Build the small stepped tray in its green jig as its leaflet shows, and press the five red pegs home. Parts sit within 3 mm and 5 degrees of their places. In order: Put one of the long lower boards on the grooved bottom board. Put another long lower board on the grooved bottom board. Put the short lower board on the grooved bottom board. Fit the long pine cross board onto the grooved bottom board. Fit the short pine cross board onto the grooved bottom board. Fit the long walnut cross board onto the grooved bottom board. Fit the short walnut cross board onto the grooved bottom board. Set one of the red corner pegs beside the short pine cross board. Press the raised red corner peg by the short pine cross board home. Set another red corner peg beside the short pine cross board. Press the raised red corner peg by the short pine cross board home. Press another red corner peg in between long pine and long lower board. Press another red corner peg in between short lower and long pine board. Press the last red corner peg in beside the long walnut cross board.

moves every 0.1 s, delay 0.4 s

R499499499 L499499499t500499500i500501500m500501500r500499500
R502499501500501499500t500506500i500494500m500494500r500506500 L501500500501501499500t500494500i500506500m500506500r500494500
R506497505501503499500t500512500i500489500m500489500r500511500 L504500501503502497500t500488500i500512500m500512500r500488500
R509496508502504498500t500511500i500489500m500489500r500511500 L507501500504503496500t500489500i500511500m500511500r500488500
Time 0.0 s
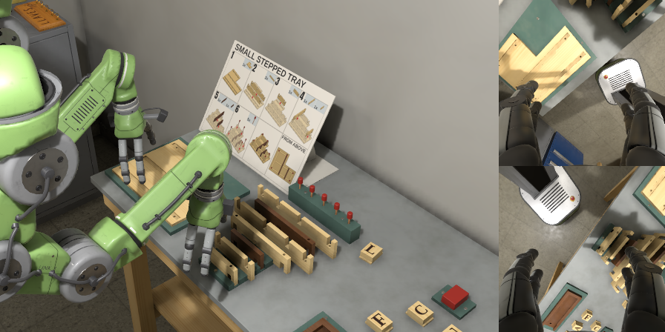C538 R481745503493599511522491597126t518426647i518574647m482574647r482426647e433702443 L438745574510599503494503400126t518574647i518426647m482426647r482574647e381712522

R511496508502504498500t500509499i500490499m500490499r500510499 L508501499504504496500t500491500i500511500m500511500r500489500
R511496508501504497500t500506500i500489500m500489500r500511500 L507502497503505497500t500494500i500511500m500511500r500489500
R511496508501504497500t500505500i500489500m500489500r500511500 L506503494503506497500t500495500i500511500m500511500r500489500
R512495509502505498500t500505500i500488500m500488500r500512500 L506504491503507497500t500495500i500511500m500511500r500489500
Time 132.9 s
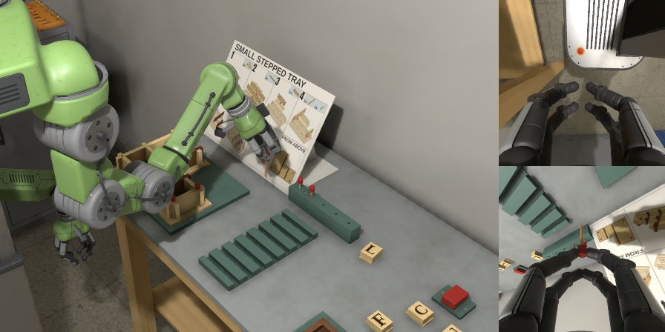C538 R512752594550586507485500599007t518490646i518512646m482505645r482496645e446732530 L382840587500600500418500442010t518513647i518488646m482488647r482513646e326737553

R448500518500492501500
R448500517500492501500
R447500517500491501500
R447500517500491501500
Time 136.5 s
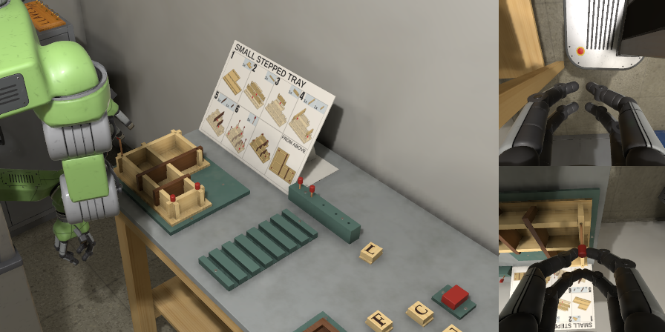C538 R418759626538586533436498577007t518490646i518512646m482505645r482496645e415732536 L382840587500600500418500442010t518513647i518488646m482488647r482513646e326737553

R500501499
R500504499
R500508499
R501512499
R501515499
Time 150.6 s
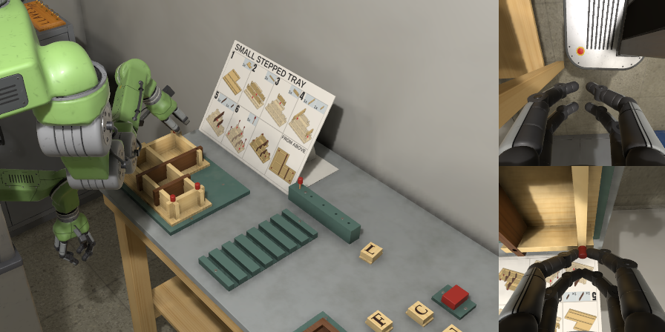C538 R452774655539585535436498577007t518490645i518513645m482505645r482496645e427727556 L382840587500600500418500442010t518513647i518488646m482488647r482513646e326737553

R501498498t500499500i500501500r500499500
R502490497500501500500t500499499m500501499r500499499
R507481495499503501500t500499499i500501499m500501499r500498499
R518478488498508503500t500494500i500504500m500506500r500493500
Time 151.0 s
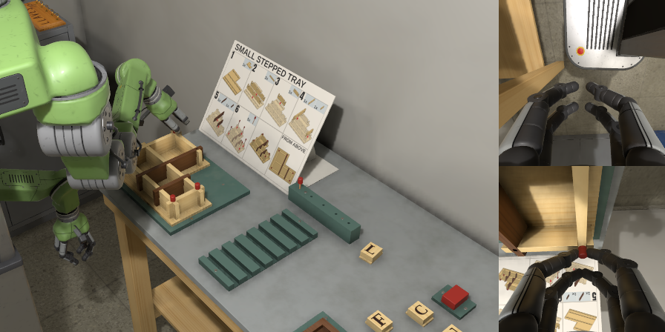C538 R452774655539585535436498577007t518490645i518513645m482505645r482495646e427727556 L382840587500600500418500442010t518513647i518488646m482488647r482513646e326737553

R530483479497514504500i500506501m500510501r500489501
R540491472496519506500t501496501i500504501e517492499 Le500500500
R545497469496521507500t501498501i500501501m500506501e520492500
R548499468496522507500i500499500m500503500r500497500e523493500
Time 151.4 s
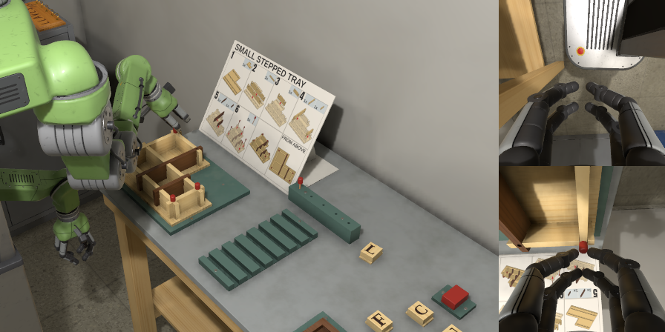C538 R454769654539586533438498579012t518488645i518516645m482508645r482492646e429726556 L382840587500600500418500442010t518513647i518488646m482488647r482513646e326737553

R547500468496522508500m500502500e524494500
R547499468497522508500t500499500i500499500e526493500
R547499467497522508500e527492498 Le501500500
R548499467498522508500
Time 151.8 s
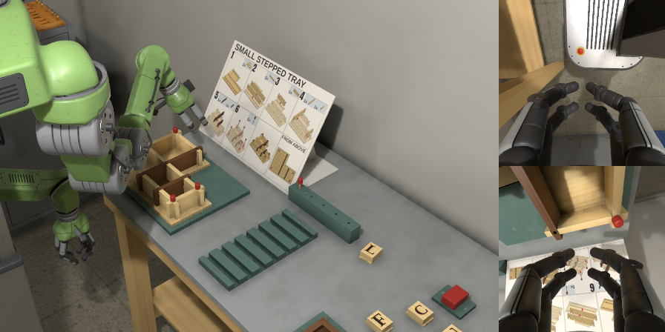C538 R468766644538590520457498590022t518482646i518520646m482517646r482483647e434724556 L382840587500600500418500442010t518513647i518488646m482488647r482513646e326737553

R548499467499522508500
R547499467500522508500
R547498467501522508500
R547499467501522508500
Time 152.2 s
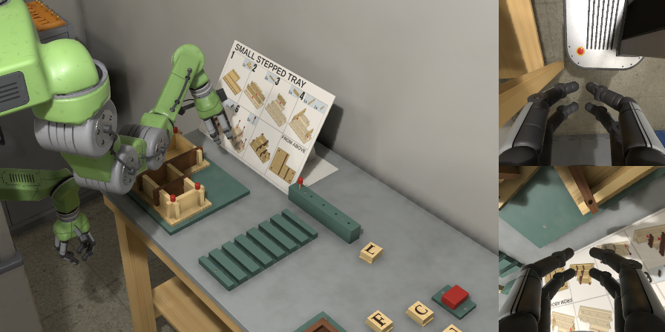C538 R488766630532595505488499599022t518481646i518519646m482519646r482481647e445722555 L382840587500600500418500442010t518513647i518488646m482488647r482513646e326736553

R547499467502522508500
R547499467503522507500
R547500467503522507500
R546501467503521507500
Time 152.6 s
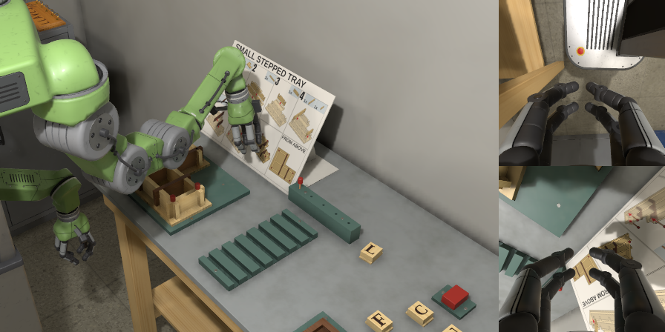C538 R507766617520598497519499598022t518481646i518519646m482519646r482481647e457719553 L382840587500600500418500442010t518513647i518488646m482488647r482513646e326737553

R544503468504520506500
R533513476504515504500
R520522484503510502500
R508524493
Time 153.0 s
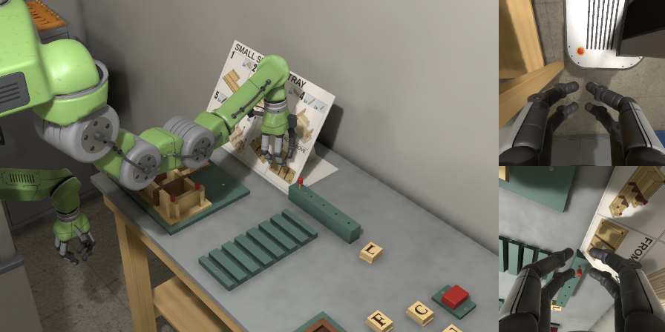C538 R529767602506600496553500585022t518481646i518519646m482519646r482481647e475713548 L382840587500600500418500442010t518513647i518488646m482488647r482513646e326736553

R501520498
R499511500
hold
hold
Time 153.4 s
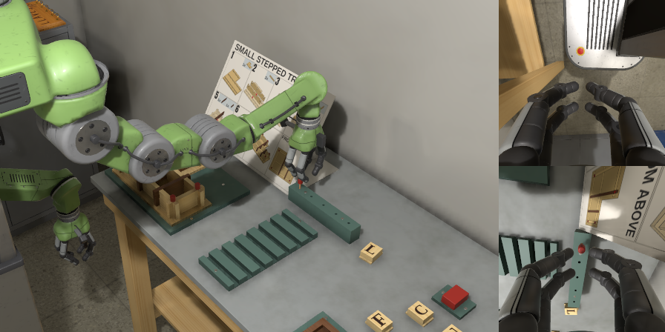C538 R541773593499600500568501573022t518481646i518519646m482519646r482481647e482712544 L382840587500600500418500442010t518513647i518488646m482488647r482513646e326736553

hold
hold
hold
R498499500
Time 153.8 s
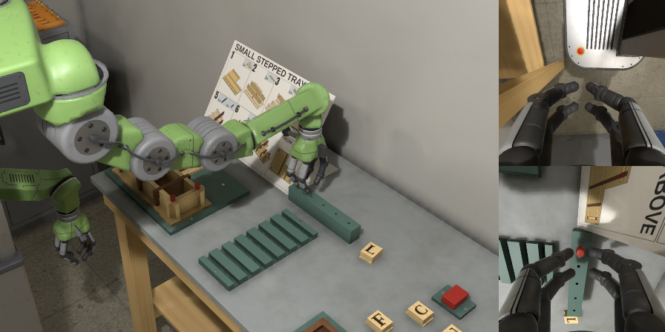C538 R541777593500600500568500573022t518481646i518519646m482519646r482481647e482713544 L382840587500600500418500442010t518513647i518488646m482488647r482513646e326736553

hold
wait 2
Rt500504500i500495500m500495500r500505500
R498500499
Rt500504500i500495500r500505500
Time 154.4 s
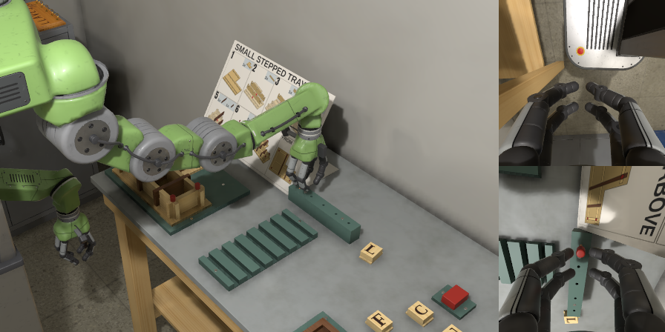C538 R541777593500600500568500573022t518481646i518519646m482519646r482481647e482713544 L382840587500600500418500442010t518513647i518488646m482488647r482513646e326736553

Rt500504500i500495500m500495500r500505500
R499499499t500504500i500495500m500495500r500505500
Rt500502500i500499500m500495500r500505500
Rt500499500m500495500r500505500
Ri500500499m500495500r500505500
